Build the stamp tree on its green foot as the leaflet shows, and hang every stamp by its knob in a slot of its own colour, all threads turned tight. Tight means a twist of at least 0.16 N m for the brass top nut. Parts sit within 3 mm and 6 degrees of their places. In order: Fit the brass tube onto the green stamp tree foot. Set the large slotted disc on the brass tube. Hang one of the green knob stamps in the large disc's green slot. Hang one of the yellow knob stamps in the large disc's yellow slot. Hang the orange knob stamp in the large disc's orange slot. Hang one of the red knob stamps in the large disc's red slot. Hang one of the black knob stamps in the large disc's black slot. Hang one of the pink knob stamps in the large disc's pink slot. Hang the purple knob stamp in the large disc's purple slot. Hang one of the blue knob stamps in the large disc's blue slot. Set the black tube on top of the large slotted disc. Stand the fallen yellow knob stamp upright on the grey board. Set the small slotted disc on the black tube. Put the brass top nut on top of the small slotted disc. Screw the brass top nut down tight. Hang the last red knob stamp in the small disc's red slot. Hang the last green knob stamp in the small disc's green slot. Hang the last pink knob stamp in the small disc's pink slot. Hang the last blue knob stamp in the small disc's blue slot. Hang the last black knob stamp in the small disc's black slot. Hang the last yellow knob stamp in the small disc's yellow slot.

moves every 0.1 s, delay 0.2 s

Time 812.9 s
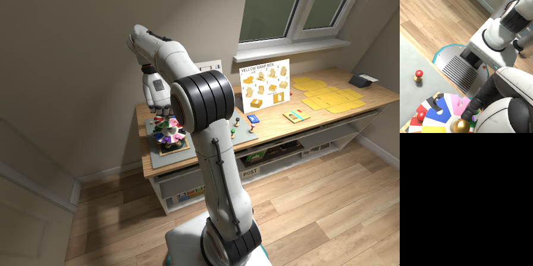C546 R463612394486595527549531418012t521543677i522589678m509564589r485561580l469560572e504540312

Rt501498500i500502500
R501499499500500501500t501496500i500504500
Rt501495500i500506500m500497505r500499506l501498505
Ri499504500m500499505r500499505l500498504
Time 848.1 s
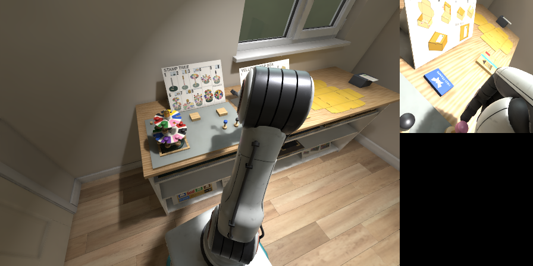C546 R579651415499600499584501555009t522544677i522586679m509562605r486557593l470555585e532535306

R499498499t501512496i502487495m500500496r500500496l501500496
R498494499t502517494i503482493m500499495
R495488497500499500500i503484494m500500495r500500496l501501496
R483484493500497500500t503519495i503483495m500500495r500500496l501501496
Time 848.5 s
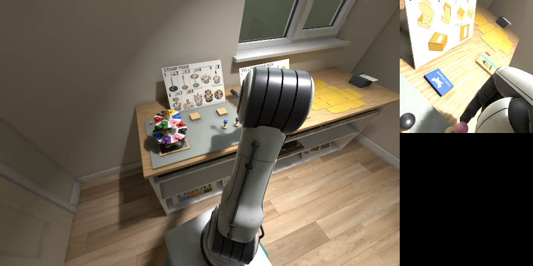C546 R579650415500600499584501555007t521544676i522583678m509562603r486557591l470555582e532535305

R470483489500494500500m500500496r500500496
R459483487500492500500i502483494m500500496r500501496l500501497
R454483485500491500500m500500496r500501496l500501497
R452484484500491500500
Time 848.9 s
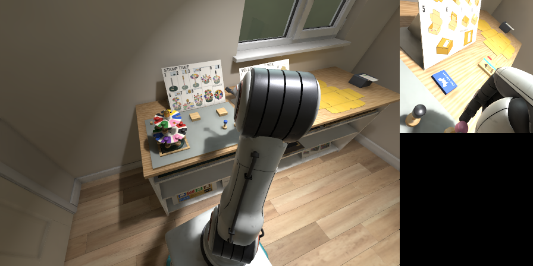C546 R570644412500600500580500560006t521546676i523584679m509562597r486557586l470556578e530532299

R453485483499491501500t503517495m500500496r499501496l500501497
R453484484499490501500m500500496l500501497
R453484484499490501500
R453485484499491502500m500501497r500502498l500501499
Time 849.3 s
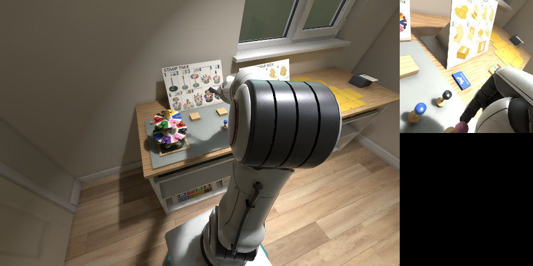C546 R550637405501600500571499570006t521545676i522583678m509562593r486558582l470558574e525530285

R453485484499491502500
R452484484499490501500
R452484484499490501500
R453485484499490502500
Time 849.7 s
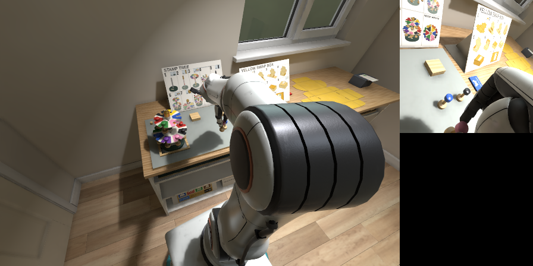C546 R532631399501600500562499578007t521545676i522583678m509563590r486560580l469559573e525529274

R453485484499490502500
R452484485499491501500
R452484485499491501500
R453484485499490502500
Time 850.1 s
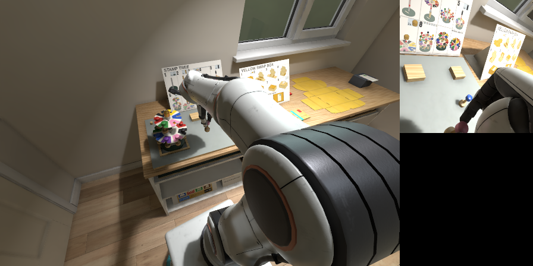C546 R509623391501600501549499587007t521545676i522583678m509563589r486560580l469559573e527529266

R454485484499490502500
R456485485499491501500
R461487487499492501500
R472491491498494502500
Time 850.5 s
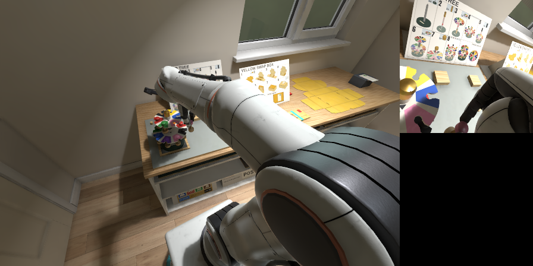C546 R489617384501600501537499593007t521545676i522583678m509563589r486560580l469559573e531530263

R483494495499496502500
R493497498
R498499499
hold
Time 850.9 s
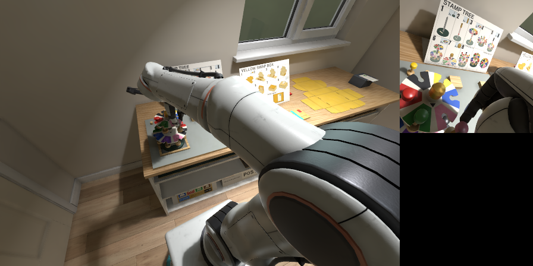C546 R478613381501600500529499596007t521545676i522583678m509563589r486560580l469559573e532530264

hold
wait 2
R501499500
R502499501
hold
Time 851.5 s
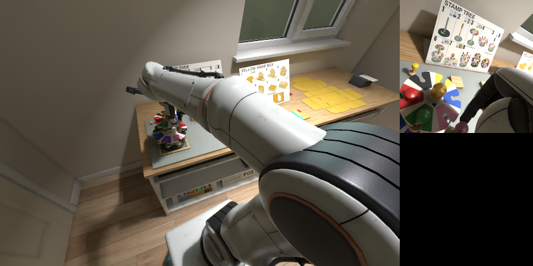C546 R478613381500600500529500596007t521545676i522583678m509563589r486560580l469559573e532530264

hold
R500500500
hold
R498501501
R493502504
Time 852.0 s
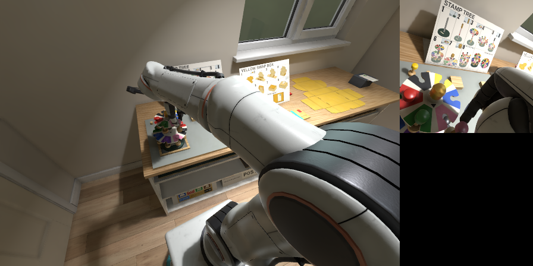C546 R478613381500600500529500596007t521545676i522583678m509563589r486560580l469559573e532530264

R489503508t504518495m500501499r499501500
R488504510
R489504510
R491503509500500500500
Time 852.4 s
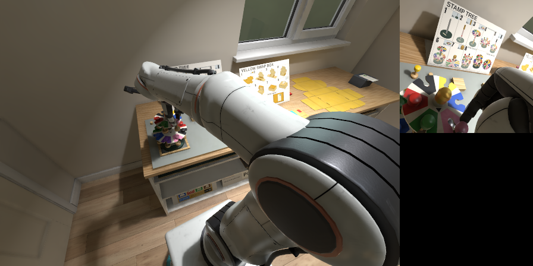C546 R475614383500600500529500596007t522545676i522583678m509564589r486560580l469559573e530529267

R495503505t501509498i501491498
R498502502t499500500i500499500
Rt500499500i500501500
Rt500498500i500501500
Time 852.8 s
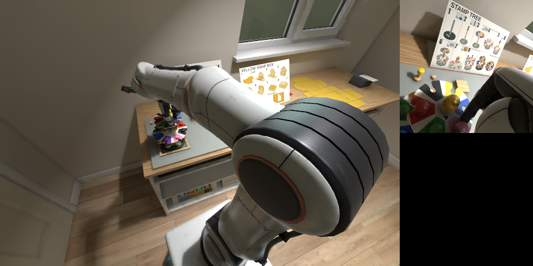C546 R471616386501600499529500596007t522545676i522584678m509564589r485561580l469559573e527529272

Ri500502499
Rt501498500i500503500
Rt500492500i499511500m500498506r500499502l501498503
Ri499510500m500500507r500497509l501497505
